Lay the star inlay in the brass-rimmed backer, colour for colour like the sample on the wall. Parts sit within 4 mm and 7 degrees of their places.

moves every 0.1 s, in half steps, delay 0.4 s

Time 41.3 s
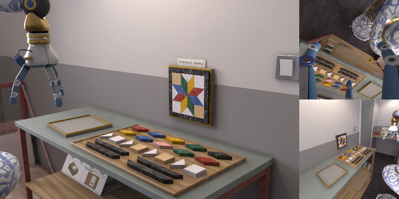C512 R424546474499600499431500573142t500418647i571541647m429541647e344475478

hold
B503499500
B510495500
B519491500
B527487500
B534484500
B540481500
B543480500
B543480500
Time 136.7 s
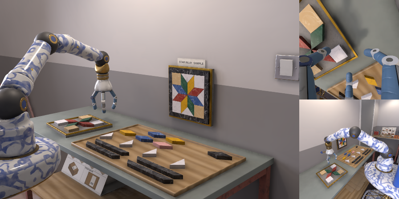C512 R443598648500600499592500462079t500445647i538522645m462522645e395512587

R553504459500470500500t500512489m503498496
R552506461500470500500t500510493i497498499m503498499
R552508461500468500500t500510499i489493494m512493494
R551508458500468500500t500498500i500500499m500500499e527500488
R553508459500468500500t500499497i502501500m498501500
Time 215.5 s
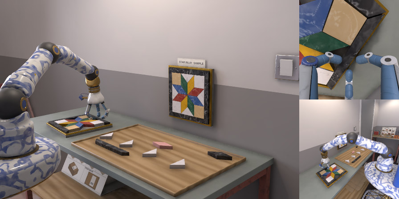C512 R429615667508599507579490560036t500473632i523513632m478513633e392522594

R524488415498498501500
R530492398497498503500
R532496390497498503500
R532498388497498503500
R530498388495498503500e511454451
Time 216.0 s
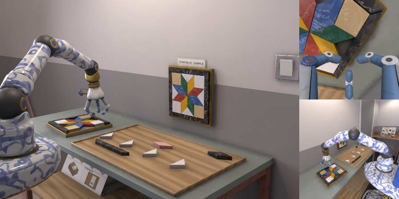C512 R431608658507600506579490560040t500472632i524514632m476514633e392510587

R530500388495496503500e511462453
R532504388495496503500
R533504386495498503500
R532504388495498503500
R532506388
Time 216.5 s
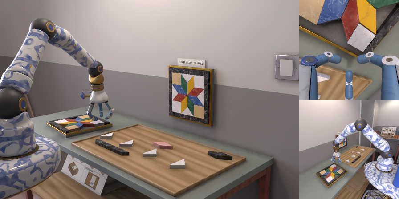C512 R439607628504600505578493563040t500472632i524514632m476514633e396495572

R532510388495498503500
R532510390495498503500
R532512390495498503500
R531514392495498503500
R527516412498498501500
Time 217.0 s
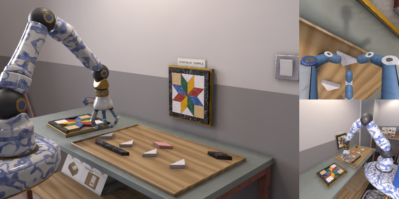C512 R448609597502600503576497565040t500472632i524514632m476514633e402488559

R517514434498498501500
R509508463
hold
hold
hold
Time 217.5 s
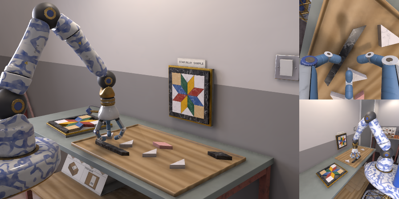C512 R455612571499600501575500567040t500472632i524514632m476514633e408487551

R502514500
R502528500498500500500
R502526500
R500516502
hold
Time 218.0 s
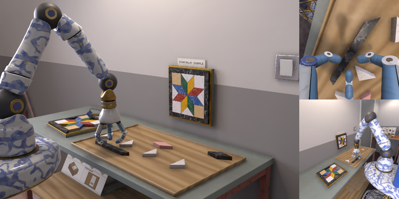C512 R456614567499600500574501567040t500472632i524514632m476514633e410487551

R500502500
Rt500504500i498499500m503499500
Rt500510500i493496500m507496500
Rt500512500i490494500m510494500
Rt500499500i499500500m500500499
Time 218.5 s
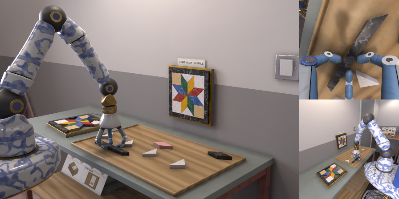C512 R456619567499600499574501567040t500472632i524514632m476514633e413489553

Rt500498498i500499498m501499497
Rt500501496i498497496m503497495
Rt500504497m504496497
Rt500506498i495496497m506496497
Rm505497498
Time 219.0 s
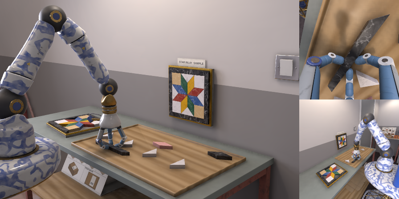C512 R456619567499600499574501567030t500477633i519512633m481512633e413489553

Ri496497499
Rm503496499
R500496500m502496499
R500490500
R500480500
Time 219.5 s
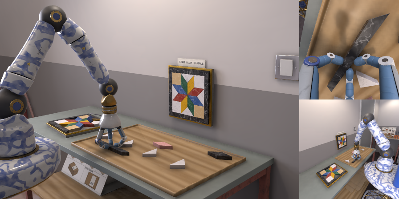C512 R456619567499600499574501567025t500477632i516511630m485511630e413489553

R500470500
R500454500
R500446498
R500464500
R500488500
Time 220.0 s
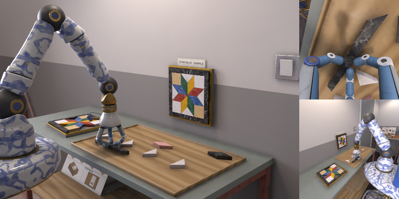C512 R456616567499600499574501567024t500477632i515511631m486511630e410487551

hold
hold
hold
hold
R489494522500518498500
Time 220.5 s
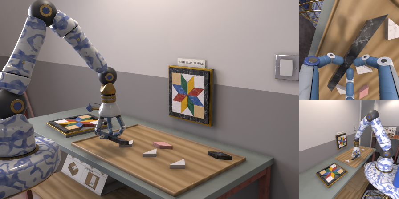C512 R456608567499600499574501567023t500478632i515511631m486511630e406484548

R475490547500538498500
R461490571502554499500
R454492582502564499500e458504539
R451496587503568497500
R450498591501570496500
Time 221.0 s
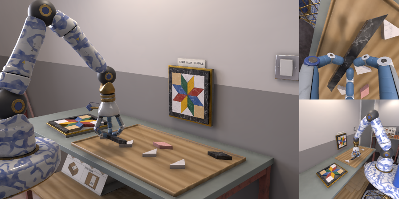C512 R453607572500600499583500556023t500478632i515511631m486511631e403484549

R450500589500570498500
R450502589500570498500
R450504589501570496500
R451506587501570496500
R451508587501570496500
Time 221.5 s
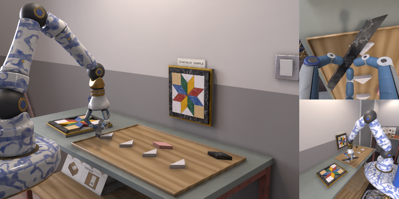C512 R441606595503600499600497495023t500478632i515511631m486511631e391487562

R453512586500568498500
R460514573500558498500
R471512553500542498500
R485506527500524500500
hold
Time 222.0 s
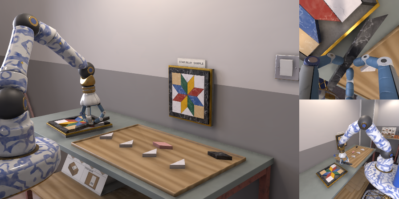C512 R427608619505600495575493435023t500478632i515511631m486511631e378497577

hold
hold
hold
hold
hold
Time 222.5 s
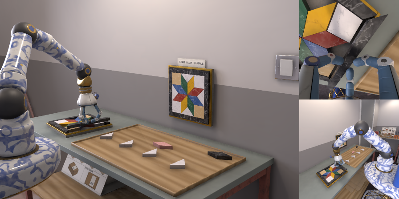C512 R424610627505600493560492421023t500478632i515511631m486511631e374502582

R502498499
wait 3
R498508500499500496500
R496518501495500495500
R498520501497498497500
R500516502
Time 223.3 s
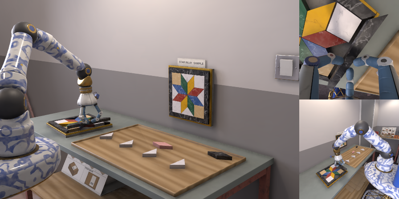C512 R424610626505600493560492421023t500478632i515511631m486511631e375502582

R497508503
R494502509
R496502507500500498500
R500504502t500507498i496496498m504495498
R500504500
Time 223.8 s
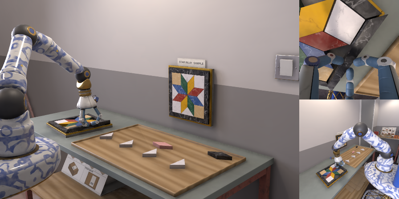C512 R424614627507599491561489421023t500478632i515511631m486511631e374505584

R500504500
R499502498
R495502495
R497502495
R502500499500500502500t500507496i498495497m504495496
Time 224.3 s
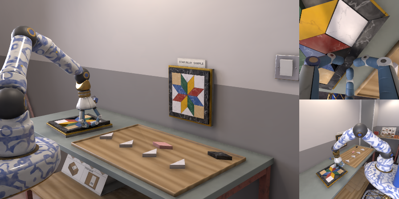C512 R423616628508599491561488421023t500478633i514511631m486511632e373506585

hold
hold
hold
hold
R503500497t500505497i499496498m503496497
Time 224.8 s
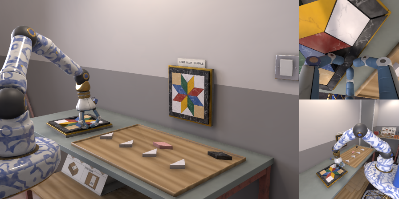C512 R423616627507599491561489421022t500478633i514511631m486511631e373506585

Rt500502499i500499499m501499499
Rt500499500i500501500m499500500
Rt500499500i501501500m498501500
Rt500498500i502502501m497502501
Rt500498499i503502500m497502500
Rt500496499i504502500m496502500
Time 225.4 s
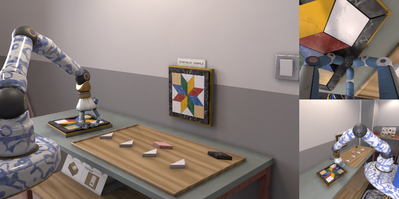C512 R423616627507599491561489421022t500477633i514511631m487511631e373506585

hold
Rt500499500i503501500m497502500
Rt500501501i503500501m497501501
hold
Rt500501500
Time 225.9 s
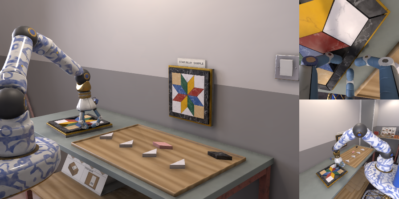C512 R423616627507599491561489421032t500472632i518513631m482513631e374506585

R500498500i501500501m499499501
R498492501i502500501m498499501
R497484503t500501500
R498472501
R503462497t500498500i503501500m497501500
R522470476
R544482451502500500500
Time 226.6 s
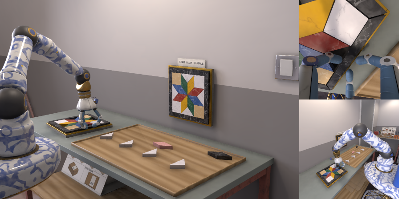C512 R423616627507599491561489421035t500473633i521513632m479513633e373506584

R566490429501498502500
R580492414501498502500e545476476
R585496409501498502500
R583498407501498502500
R585498407501498502500
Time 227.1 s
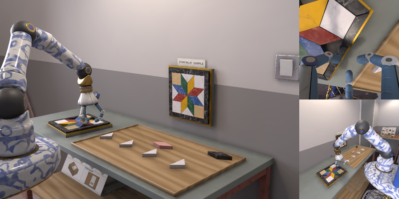C512 R429608620507599493561490421040t500472633i524514633m476514633e378499578

R585500407502498500500
R585502407502496500500
R585504407501496502500
R585506409501498502500
R585506409502498500500
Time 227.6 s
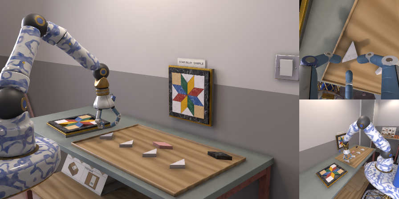C512 R452608595504600495563494423041t500472633i524514633m476514633e394494571

R583508407502498500500
R583510407501498502500
R585512407501498502500e574530474
R583514410502498500500e572534474
R567514425502498500500
